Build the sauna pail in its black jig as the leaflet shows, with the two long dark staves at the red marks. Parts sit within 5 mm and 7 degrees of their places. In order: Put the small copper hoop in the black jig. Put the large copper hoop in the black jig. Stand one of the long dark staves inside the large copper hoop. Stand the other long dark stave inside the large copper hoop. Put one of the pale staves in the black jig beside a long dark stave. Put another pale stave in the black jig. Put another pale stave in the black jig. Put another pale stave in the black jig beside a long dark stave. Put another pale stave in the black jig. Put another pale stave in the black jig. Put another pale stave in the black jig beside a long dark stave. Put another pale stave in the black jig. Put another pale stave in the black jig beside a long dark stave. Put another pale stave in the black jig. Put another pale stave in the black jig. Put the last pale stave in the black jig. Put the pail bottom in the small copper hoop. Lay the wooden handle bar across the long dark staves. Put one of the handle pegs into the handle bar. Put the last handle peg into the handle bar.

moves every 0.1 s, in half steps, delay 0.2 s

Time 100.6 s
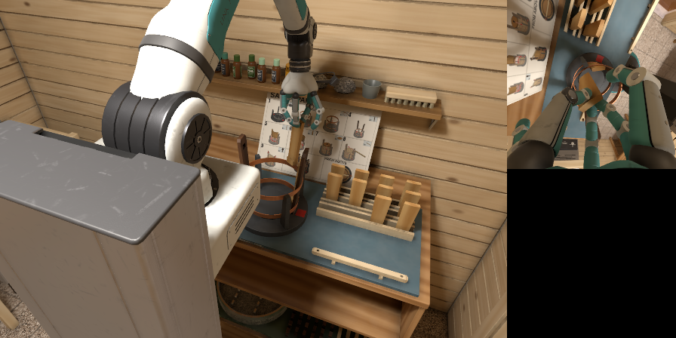C537 R533627471502598481418491443008t500488648i547484647m506510646r493510646l389464630e498501412

R501562494
R501562494501502502500
R499560496501502502500
R498556494500504500500
R498544494502504496500
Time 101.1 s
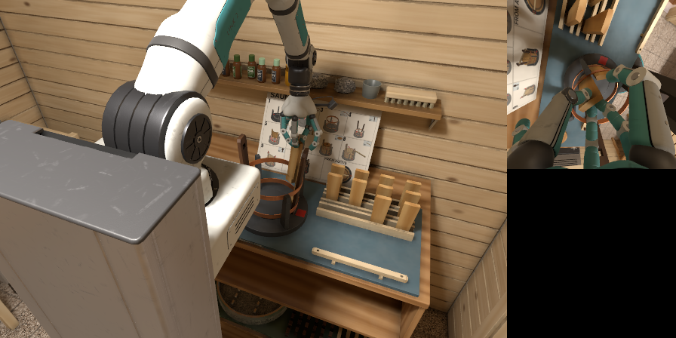C537 R533643471500598479417489445008t500488648i547484647m506510646r493510646l389464630e500509417

R500534493504504495500
R501526494
R501524494503502498500
R501522494502504499500
R500518493502504499500
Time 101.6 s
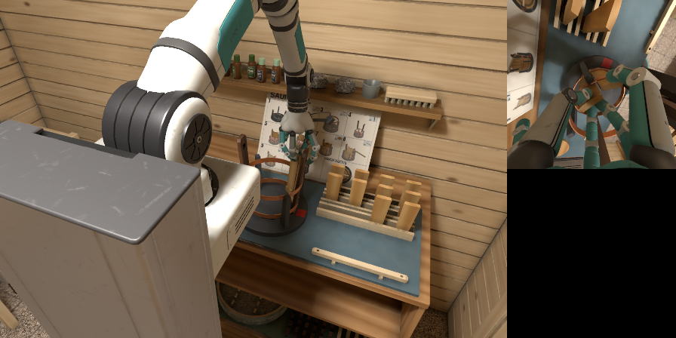C537 R533654470502598481415492448008t500488648i547484647m506510646r493510646l389464630e502516421

R500514493500504500500
R501512494500504500500
hold
Rt500502498
Rt500504497
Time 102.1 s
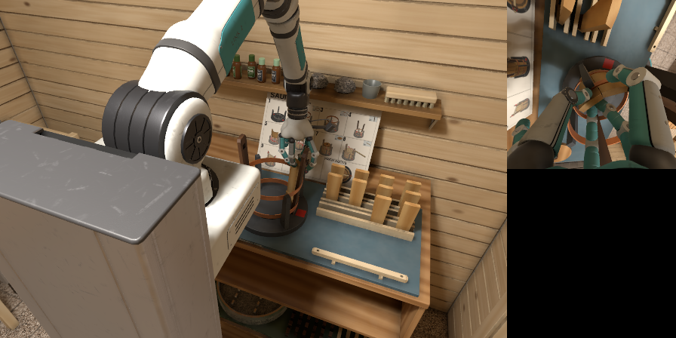C537 R533658469502598481413492451008t500488648i547484647m506510646r494510646l389464630e503518421

Rt500506495
Rt500511493
Rt500511494m494492494r506492494
R502502499t500504498m498497498r502497498
Rt500500501m500501500r500501500
Rt500499501
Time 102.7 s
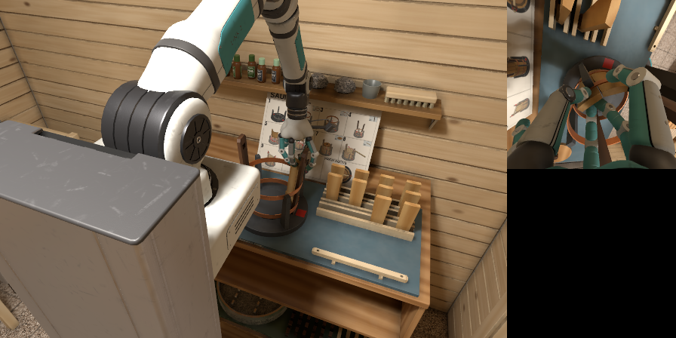C537 R533658469502598481413492451008t500485648i547484647m506508645r494508645l389464630e503518421

Rt500498501m501500500r499500500
R501500497t500497500m501500499r499500499
R501498497t500495500i518494502m502502500r498502500
R503484498t500492499i537488500m505506500r495506500l499500500
R506464498t500489499i545486494m507509501r493510501
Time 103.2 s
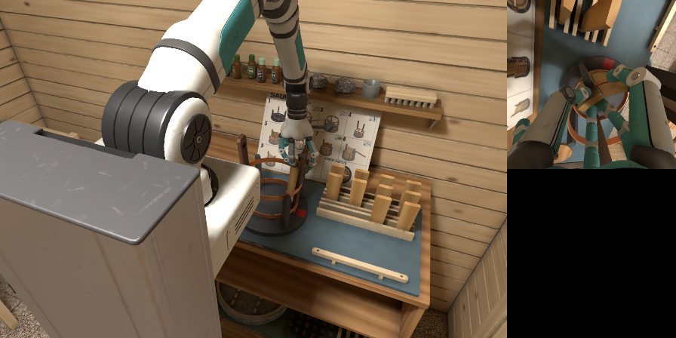C537 R533658469502598481413493451012t500484648i547484647m507511645r492511646l389464630e503518421

R508432502t500490499i535489491m508510501r492510501l499500500
R512406504498502501500t500494500i526492488r495507501
R519386504498506501500t500498500i517495490m503504501
R527380501498512501500i512496492m501501500
R540402488499532503500i509497493
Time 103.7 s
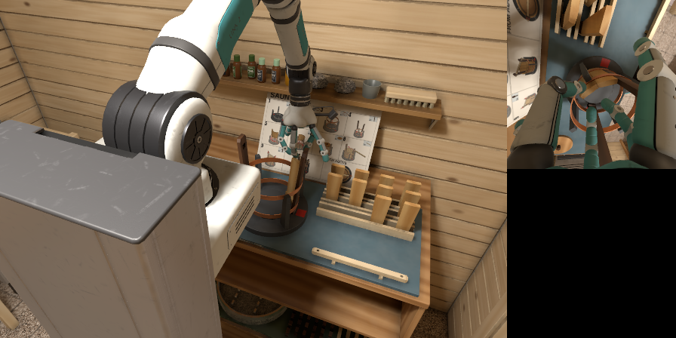C537 R535642470502598481413492452038t500472647i600468639m516522646r484522646l387463629e501507415

R553434471501556504500i507497494
R557462459501570504500
R557476456499576503500
R556486455498576504500
R558488454501576504500i501500499
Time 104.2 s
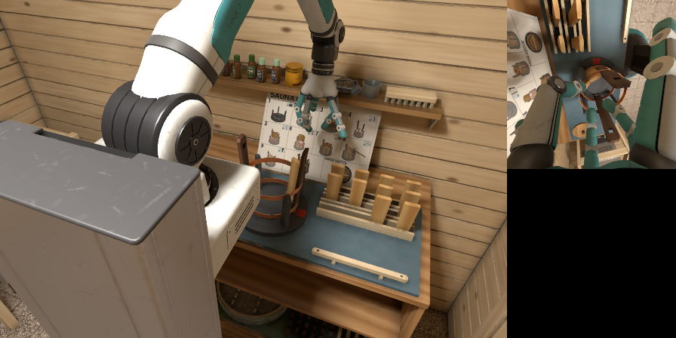C537 R547622464491598483401490495039t500472647i612463630m516522646r484522647l387463629e507500405

R558492454501576504500
R558494454502576503500
R556496455501576502500
R555498453501576502500
R555502453502576503500
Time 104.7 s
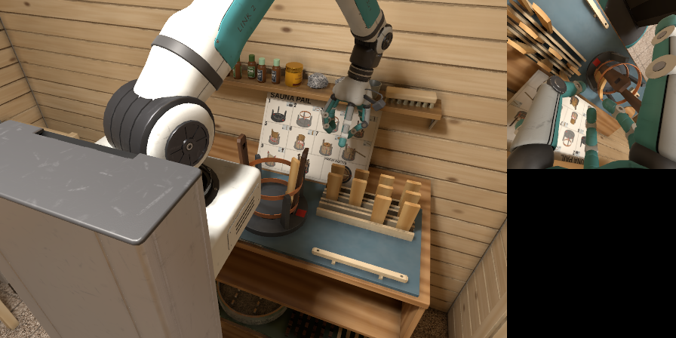C537 R561620454479598494419486556039t500472647i613463629m516522646r484522647l387463629e515500398

R557508452504574502500
R558518451503572501500
R558526451503572501500
R557536452503570501500
R557544452502566499500
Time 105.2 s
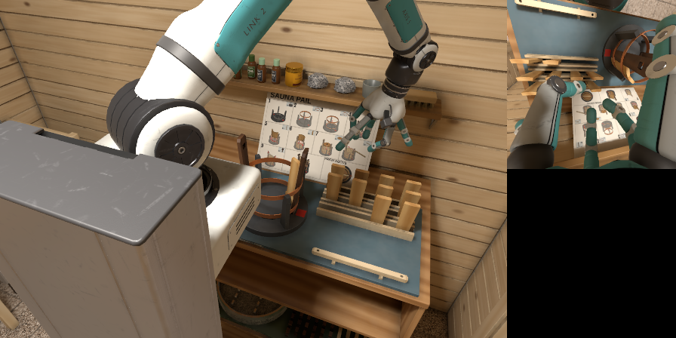C537 R576622441479597512476483596039t500472647i613463629m516522646r484522647l387463629e523499388

R549556457502556499500
R540568466503546498500
R524576479502530499500
R509578489502514499500
R501564497
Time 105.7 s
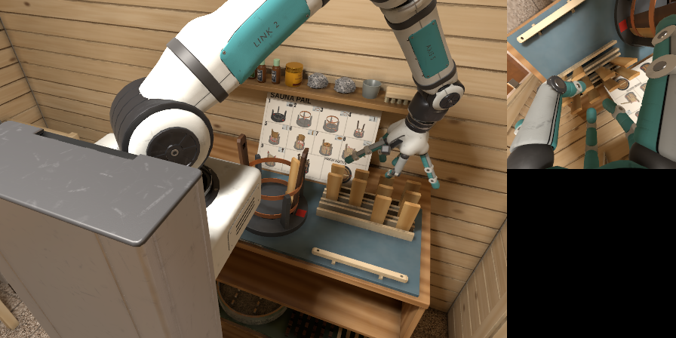C537 R591636430489597523532481593039t500472647i613463629m516522646r484522647l387463629e532505382

R498546497
R497522499
R497506499
hold
hold
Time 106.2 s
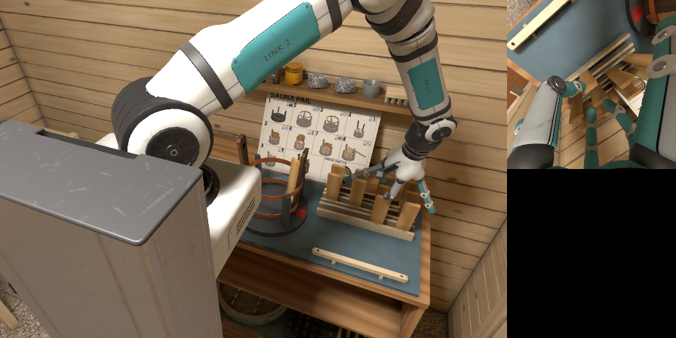C537 R593652429491596525537481591039t500472647i613463629m516522646r484522647l387463629e538515384

hold
hold
hold
R496496501
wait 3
R498512501t500504500m498498500r502497500
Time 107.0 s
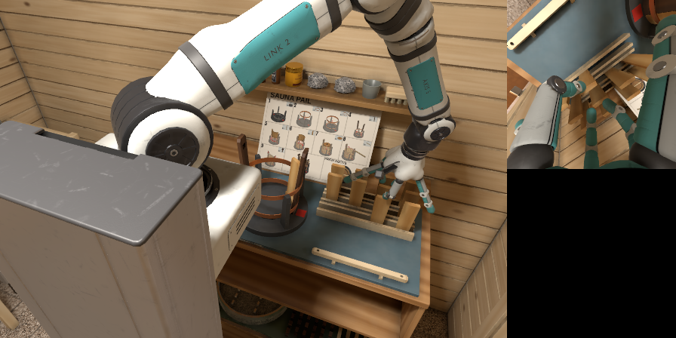C537 R592652429491597524537481591039t500472647i613463629m516522646r484522647l387463629e538514384

R498526504499500498500t500505500m497497500r503496500
R499536506t500505500m497497500r503496500
R500538507t500505500m497496500r503496500
R500536507t500505500m497496500r503496500
R499528506499500498500t500505500m497496500r503496500
